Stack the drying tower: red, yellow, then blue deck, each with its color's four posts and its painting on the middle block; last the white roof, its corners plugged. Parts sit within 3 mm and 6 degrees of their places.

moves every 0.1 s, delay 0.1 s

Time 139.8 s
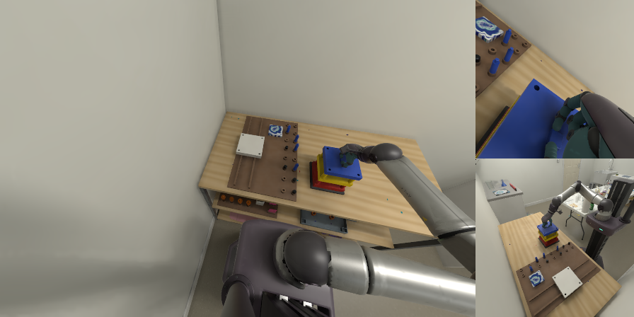C557 R623659349500600499525501597009t518529608i520561609m506545563r490543556l478542551e627597234

Rt501496501i501503500
Rt500494501i500505500
Rt499492501i499511499m500499505r500498504l501498504
Rt499496499i498507499m500498507r500499504l500499503
Rt499499498m500499507r500498507l501498506
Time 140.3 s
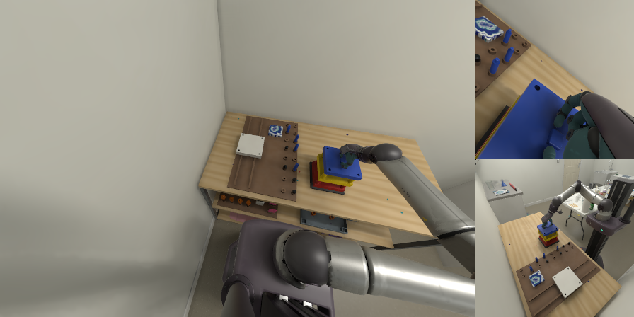C557 R623659349500600499525501597020t518522609i519569609m506544566r490541558l478541553e627597235

R499498500t499502498i498500499m500500506l500499503
R499494500r500500504l500500503
R499488500r500500502l500500502
R499482499m500500501r500500502
R499478499e498493499
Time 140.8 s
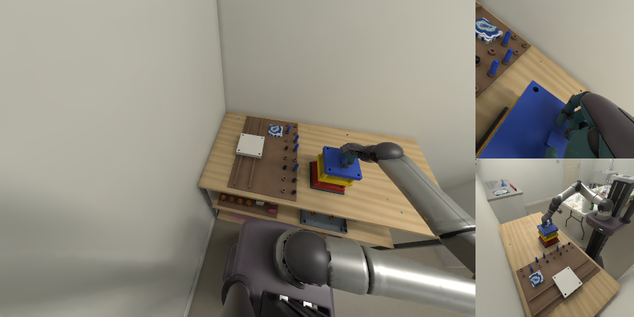C557 R623657349500600499525501597019t517523606i517571607m506543573r490540564l478540558e627596235

R499476499i500499500r500500501l501500501e498493499
R499478499r500500501l501500501
R499485499
R499492499
hold
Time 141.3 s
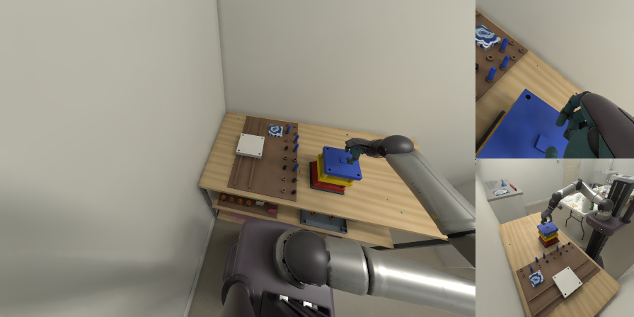C557 R623649349500600499525501597018t517524606i517570607m506543574r490540566l479539559e626593234

hold
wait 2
Rt501498504i500504506m500500505
Rt501489513i501515515m499502521
Rt502477517i504527516m498523542
Rt498469512i506529509m500555544
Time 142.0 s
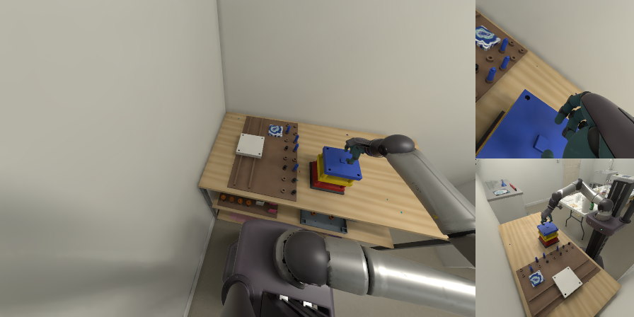C557 R623648349500600499525501597031t518517616i517581620m506543589r490540566l479539559e626593234

Rt498476503i505516502m501553527
Rt497488500i503505500m502536508
Rt499495499i502502499m501517499
hold
R497500500t500507501i501496500m500495499
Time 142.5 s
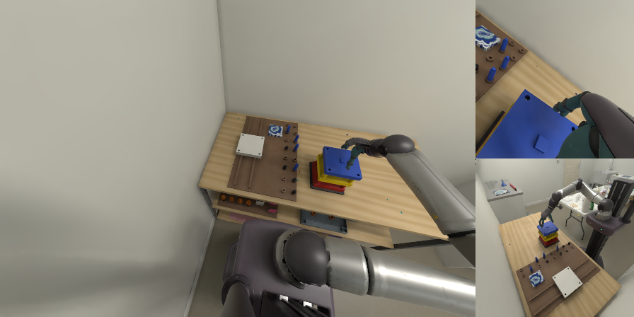C557 R623648349500600499525501597096t515488623i523602625m506604625r490540566l479539559e626593234

R487500502501500500500t500512501i500490500m500488500
R475501505502500500500t500515501m500487500
R458502509503501499500t500512500i500495498m500487500
R445503511504501499500t499512500i500493499m500488500e500490519
R436506513505501499500t499513500i500489500m500488500e501491526
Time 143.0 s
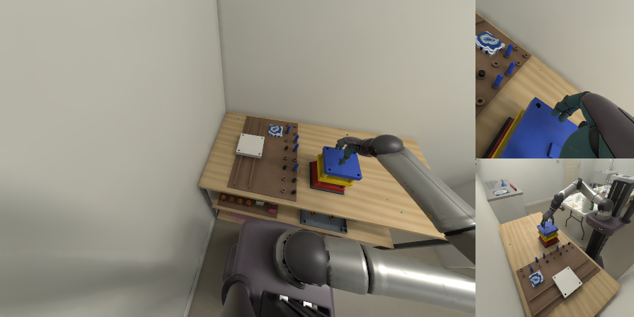C557 R614649351501600501526499597069t515505624i524591625m506588625r490540566l479539559e626591236

R434511514505501499500t500512500i500488500m500488500e503495532
R440524512505501499500t500510500i500488500m500488500e504503538
R449538510504501499500t500509500i500488500m500494500e507515540
R459550508504501499500t500503500i500495500m500495500e509529539
R467555506t500503500i500495500m500497500e509538536
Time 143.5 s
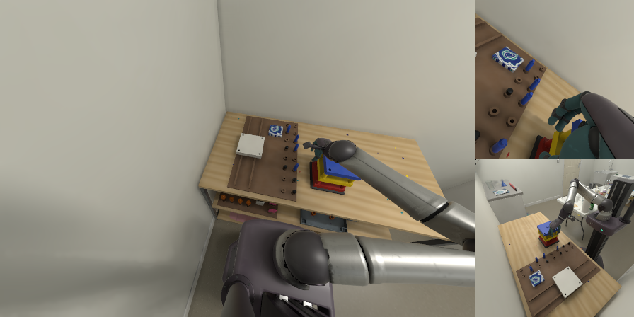C557 R589658357503600507527492596035t515522625i524572626m506572625r490540566l479539559e628590249

R474551505502500500500t500501500i500498500m500499500e507539530
R481541503t501507498i500495499m500497499r500500499l500500499e504534523
R489525501501500500500t500503500i500498500m500498500r500500499l500500501
Rt501508498i500496499m500496499r500500498l500500499
Rt500500501i500499500m500500501r500500501l500500501
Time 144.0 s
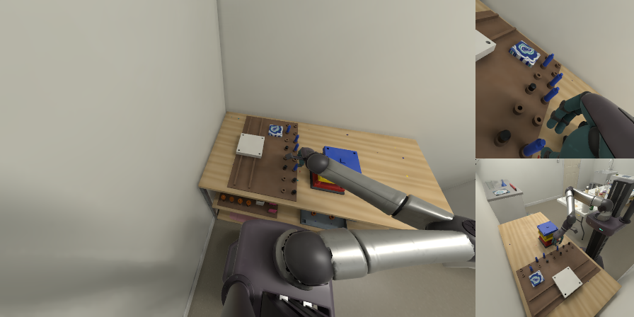C557 R580676359503600510527490596026t515526624i524567625m506568625r490540565l479539559e630604261

Rt500497501i500502501m500502501r500500501
Ri500503501
Ri500502500m500501500
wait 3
R500499500
hold
hold
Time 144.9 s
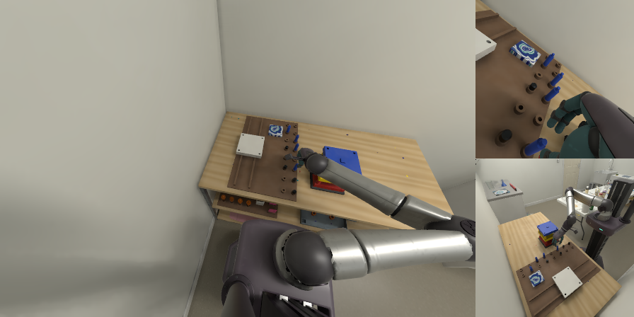C557 R580676359503599510527490596029t515525625i524569625m506569625r490540566l478539560e630605261

R500500499
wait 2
R499509499
R499520499t500507500i500495500m500495500
R498528499e502522504
R499529499t500506500i500495500m500495500e502525502
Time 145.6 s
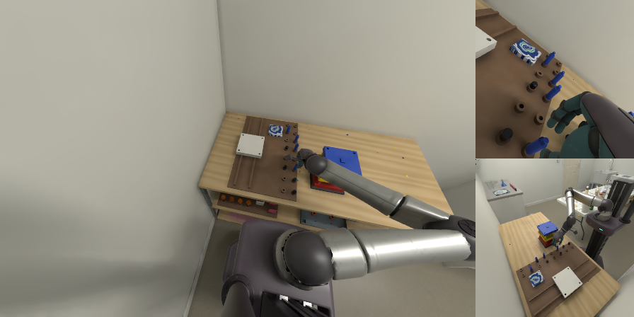C557 R581679359503599510527490596027t515526625i524568625m506568625r490540566l478539560e630607262

R499521499t500505500i500495500m500495500
Rt500505500i500495500m500495500
Rt500505500i500495500m500495500
Rt500500499i500495500m500499500
Rt500505498i500498499m500498498
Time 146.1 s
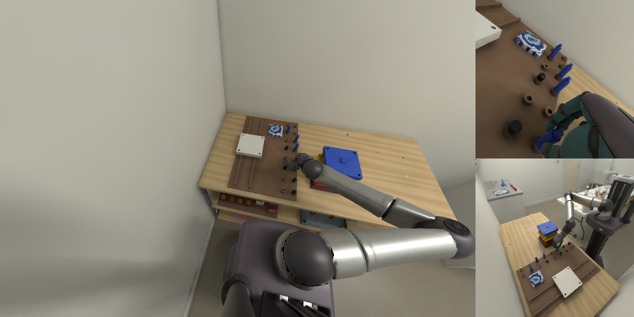C557 R580687359503599510527490596012t515533625i524560626m506561626r490540566l478539560e631613263

Rt500510497i499497499m500496498r500500498l501500498
Rt501513496i499497498m500495498r500500497
R499499499t501509498i499497499m500496499r500500497l501500497
Rm500495498r500500497
Rr500500497l500500498
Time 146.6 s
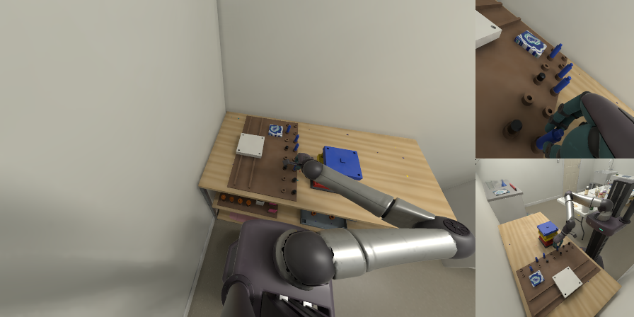C557 R581687359503599510527490596011t515535624i524560625m506561625r490540563l479539557e631613263

Rr500500497l500500498
R500497499t501509497i499495498r500500497l500500498
R500488499l501501498
R501475499r500501497l500501498
R504458496500502500500t501510497i499496499l500501498e498468491
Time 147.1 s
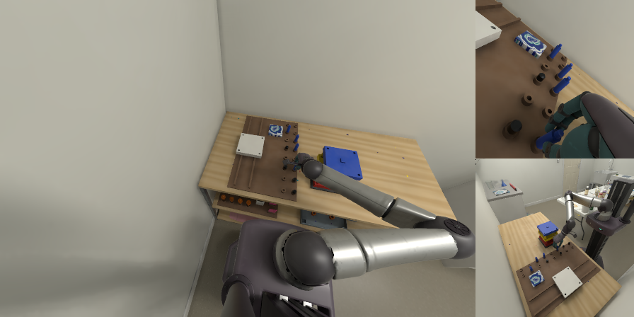C557 R581686358503599510527490596011t516534624i524560625m507560625r490540559l479540554e631612262

R509444494500504500500e497460483
R515437490500506500500t501511497i499495499m499494498r500501499l500501498e496455473
R521436487500507500500e492454469
R526438484500508500500i499494498r499501499e490457462
R531441482500510500500r499501499e488462460
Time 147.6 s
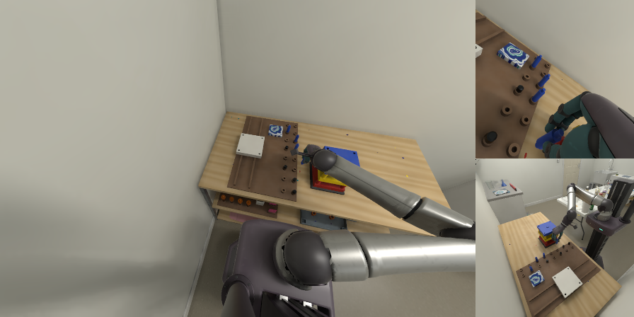C557 R585665356503599510533490594010t516535624i524560626m506560625r490542557l478541551e629596255

R537445479500512500500e486468457
R542452476500514500500e485475458
R549465473500516500500e486483456
R554477470500518500500e487491458
R558487468500520500500e488496460
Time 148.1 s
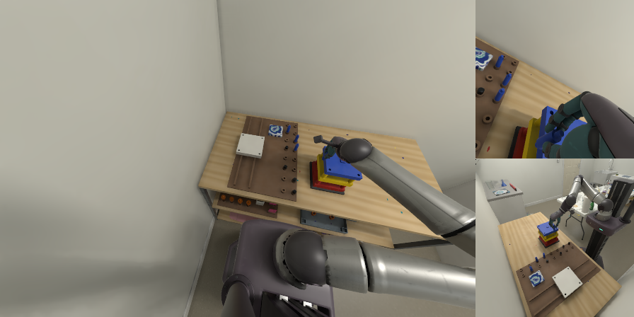C557 R601643347505599509549490586010t516534625i524559625m506560625r490542556l478542551e624584237

R559491467500520500500e489499464
R560495467500520499500e489500468
R557499468500519499500e490501473
R543509475500515499500e495506482
R527517484500510500500e499508491
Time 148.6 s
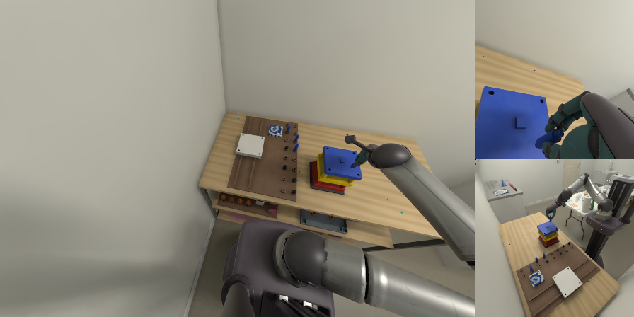C557 R627639334507599507572490569010t516534625i524559625m506560625r490542556l478542551e619583222

R512516493
R504509498
hold
R499500500
Rt500512496i499495498r500501500
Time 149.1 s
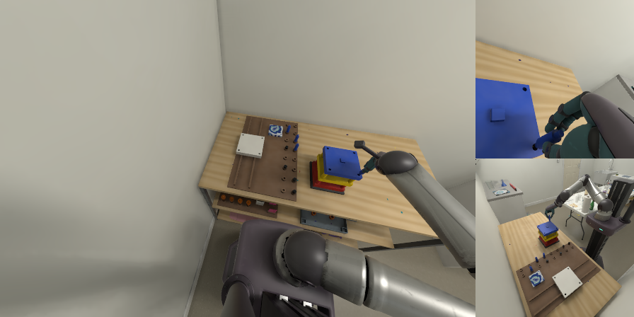C557 R634644330508599507577490562010t516534625i524559625m506560625r490542556l478542551e619585219

hold
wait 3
R498499500
hold
hold
hold
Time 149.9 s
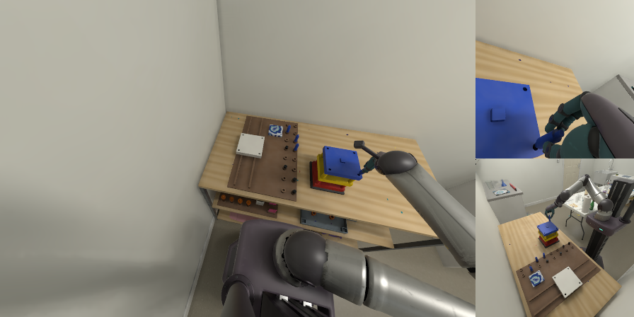C557 R634644330508599507577490562010t515535624i523560625m506560626r490543556l478542551e619585219

R499501499
R499502498499500499500
R499503498
R499504499
R499505499500500500500
R499507500
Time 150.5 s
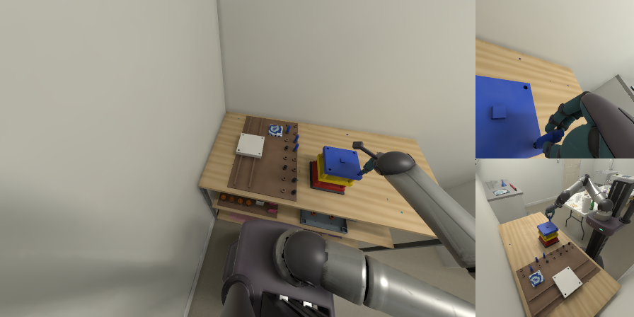C557 R634645330509599506577490562010t515535624i523560625m506560626r490543556l478542551e619585220

R499508500
R499508501
R500506501
hold
hold
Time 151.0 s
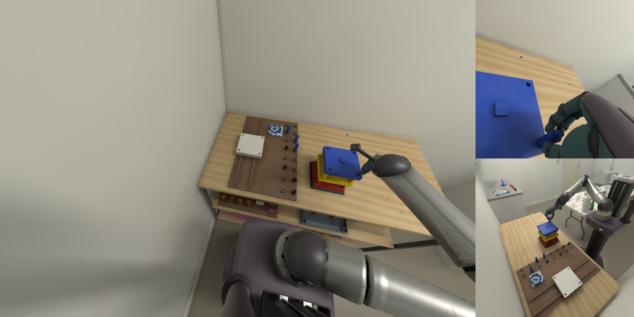C557 R634649330508599506577490563010t515535624i523560625m506560626r490543556l478542551e620586220

R499500499
hold
hold
Rt500505498i500497499m500497498
Rt500499500i500499500m500499500
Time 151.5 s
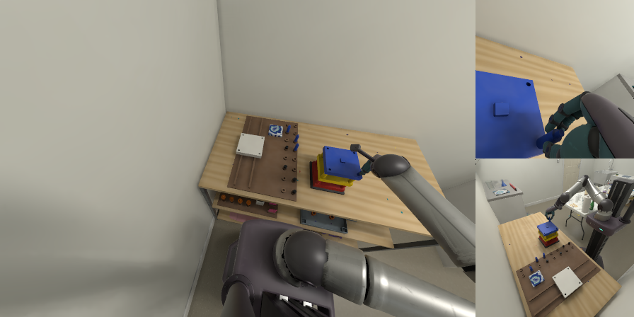C557 R634649330508599506577490563010t515535624i524560625m506560626r490543556l478542551e620586220

Rt500498500i500502500m500502500
R499499500t500496500i500505500m500504500
Rt500491500i500510500m500509500r500499502l500499501
Rr500500504l501497503
Rt500495500i500504500m500504500r500499504l501498505
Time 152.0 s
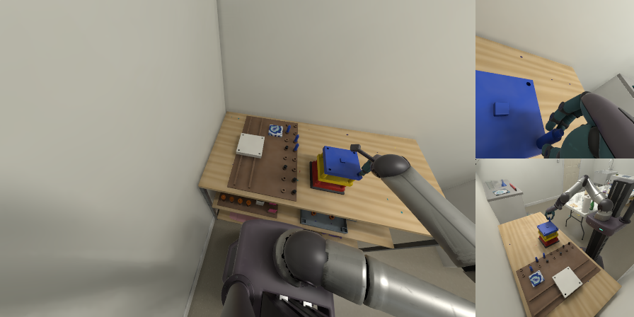C557 R634649330508599506577490562021t515529624i524565625m506565625r490543557l478541551e620586220

Rr500499503
R499498500r500497504l500500502
R499495499m501500500r500498504l500500502
R499488499
R499480499r500500502l500500502e496493498
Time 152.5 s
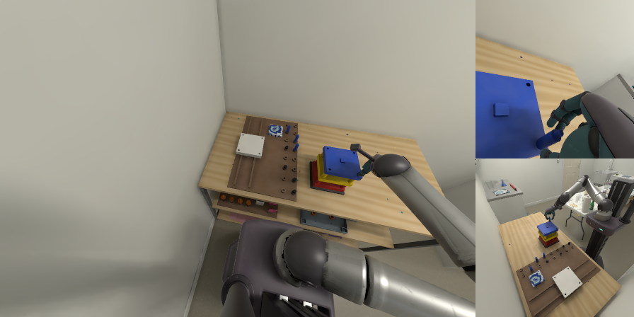C557 R634648330508599506577490563030t515524624i524569625m506569625r490540563l478539556e619586220

R494474507500498500500r500500502e498491504
R486472519500495500500l501500502
R476478533500491500500
R467491544500487500500
R462503550500485500500e515502547
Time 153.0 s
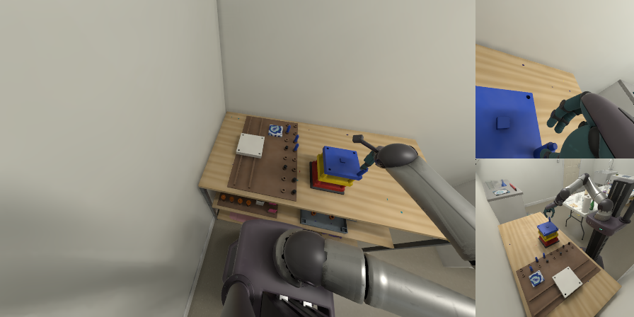C557 R630639335508599506574490566030t515524624i524569625m507569625r490540566l479539559e619582224

R461512552500485500500e516508551
R461516552500485500500e514511553
R461518552501485500500e511512554
R461517552501485500500e508513554
R461517552501485500500e505514556
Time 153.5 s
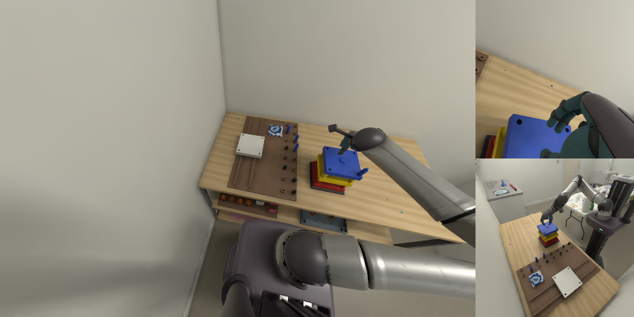C557 R615643356506600507558490581030t515524624i524569625m507569625r490540566l479539559e625584245

R462521550501486500500e503517554
R464527547501486500500e501521552
R467536542501487500500e500525548
R471543538500489500500e499530545
R474548534500490500500e498532541
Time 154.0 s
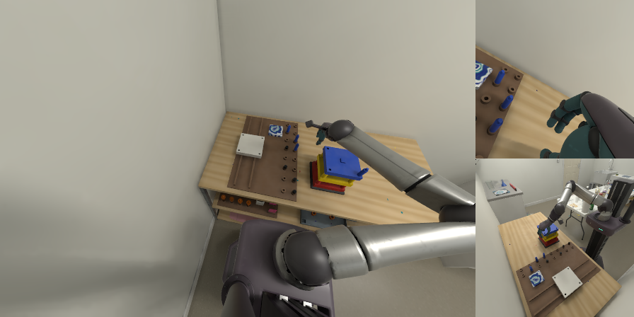C557 R599653378504599509540490591030t515524624i524569625m507569625r490540566l479539559e627592267

R475550532500491500500e496534539
R479545527501492500500e495530532
R483536521501493500500e495526525
R489524513
R494513506
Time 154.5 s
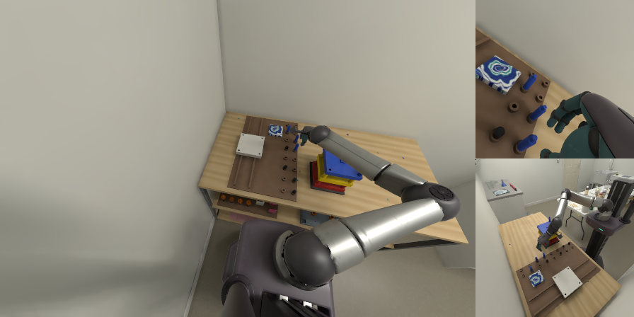C557 R590673391503600509528490595030t515524624i524569625m507569625r490540566l479539559e625604283

hold
hold
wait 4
R500498499
hold
hold
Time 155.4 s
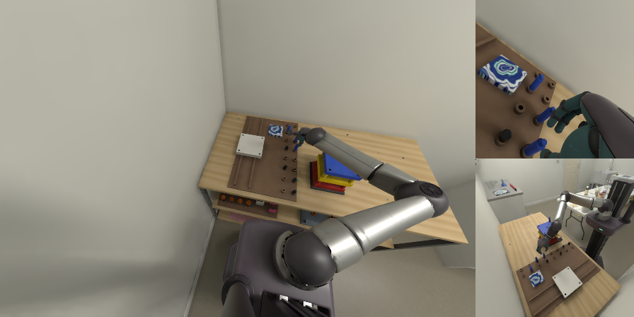C557 R588676393503599510526490596030t515524624i524569625m507569625r490540566l479539559e624607285

hold
R499510499
R498520499t500505500i500495500m500495500
R498529499e500520504
R498528499t500505500i500495500m500494500e500520503
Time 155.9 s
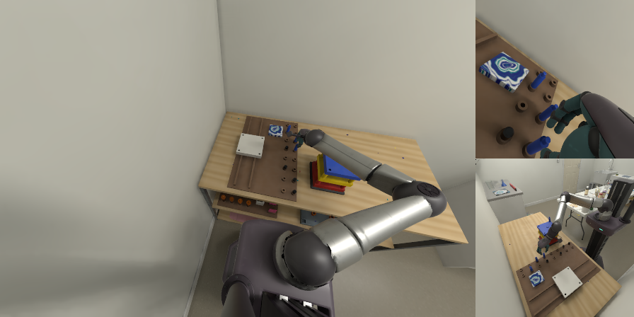C557 R588680393503599510526490596025t515527624i524567625m507566626r490540566l479539559e624608285

R499521498t500504500i500495500m500494500e500515502
Rt500504500i500495500m500494500e500508501
Rt500504500i500495500m500494500
Rt500504500i500495500m500499500
Rt500499500i500495500
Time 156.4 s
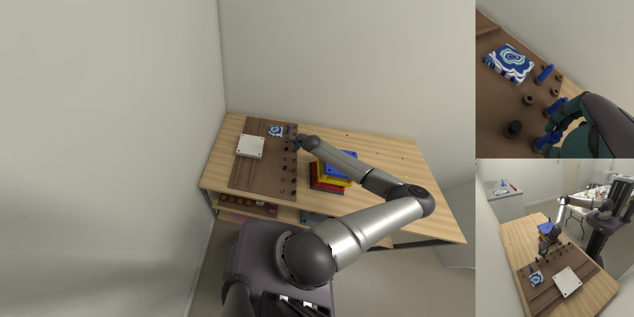C557 R588688392503599510526490596013t515532625i524559626m507559626r490540566l479539559e625615286

Rt500503499i499499499m499496498
Rt500508498i499498499m499493498r500501498l500500499
Rt501510497i499498499r500500497l500500497
Rr500500497
Ri499496499r500500497l501501497
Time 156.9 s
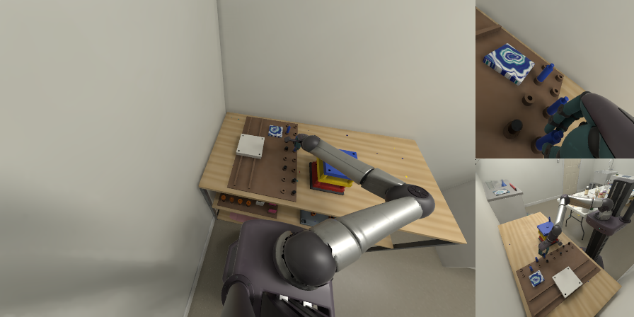C557 R588688392503599510526490596011t516533624i524559626m506559626r490540564l479539557e625615286

R500493499t500508498m500494497r500500497
R500483499r500500497l501501498
R503468497e502478493
R510454493500501500500m500495498r500500497l500500498e503471487
R518445487500502500500e505465477
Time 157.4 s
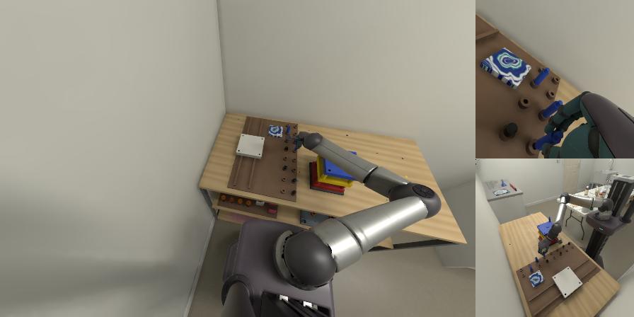C557 R589682392503599510527490596011t516532624i523558626m506558626r490540560l479540554e625612285

R526442482500503500500t500511497r500501498l500500498e505464471
R531443479500504500500t500512496i499496498m500494497r500501498l500501498e505466466
R535445477500504500500i499495498e504469463
R537449475500504500500r499501499l500501499e503472460
R540453473500504500500e501475460
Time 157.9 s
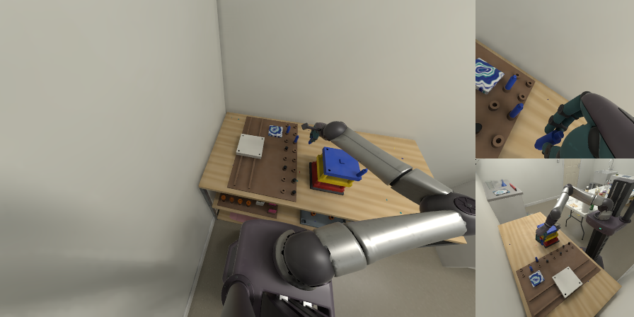C557 R601659385503599510531489594010t515533624i523558625m507558626r490541557l478541551e627598273

R544458471500505500500m499493497r500502499e501481458
R548463469500506500500e500485458
R551471467500506500500e500491458
R553479465500506500500e500497459
R554486464500506500500
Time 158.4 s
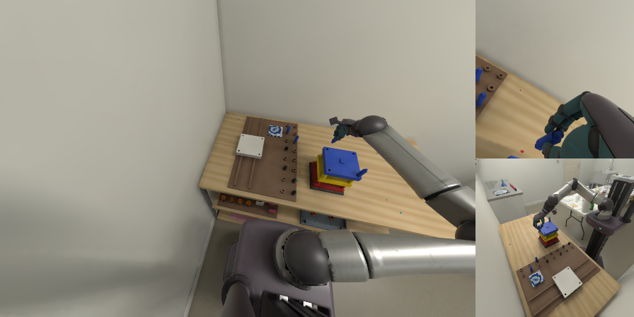C557 R620643372504599510538489592010t515533624i523558625m506558626r490543556l478541551e627589255

R555492464500507500500
R546501469500506500500
R532513478
R517517487
R507512494500501500500
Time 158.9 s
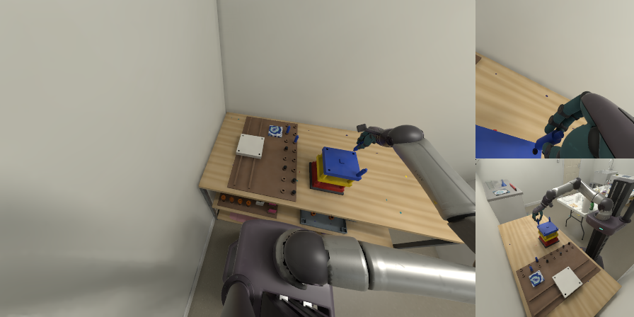C557 R640643360504599509545490588010t515533624i523558625m506558626r490543556l478541551e627591241

Rt499511497
R499501499
hold
hold
hold
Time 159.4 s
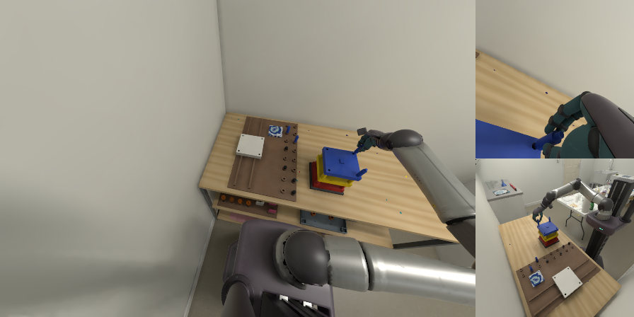C557 R641646359504599509546490588010t514533624i523558625m506558626r490543556l478541551e627593240

hold
hold
R498498499
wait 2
R498500500499500499500
R498501501
R498502501
R499503500
R499504499
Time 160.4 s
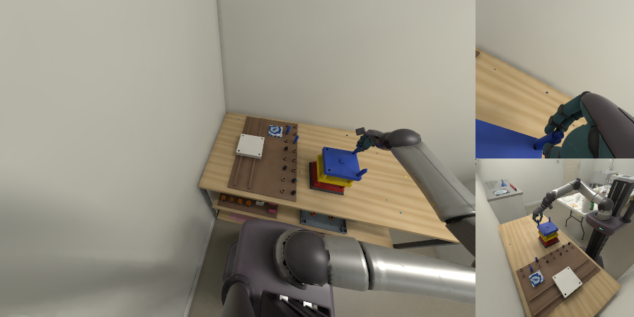C557 R641646359505600508546490588010t514533624i523558625m506558626r490543556l478541551e627592241

R498506499
R498508500e502508501
R498508501
R499506500
hold
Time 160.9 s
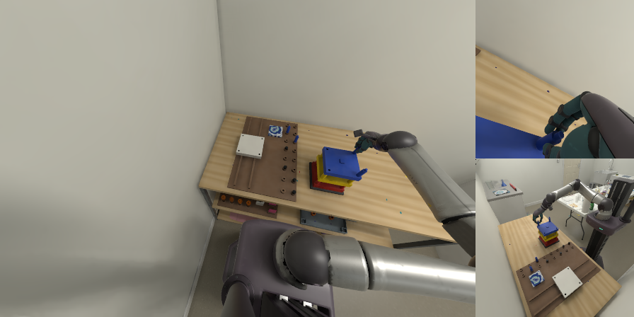C557 R641649360505600508546490588010t514533624i523558625m506558626r490543556l478541551e628594241

hold
hold
Rt501509498i500497499m500495498
Rt500503499i500499499m500498499
Rt500499500i500501500m500501500
Rt500497500i500503500m500503500
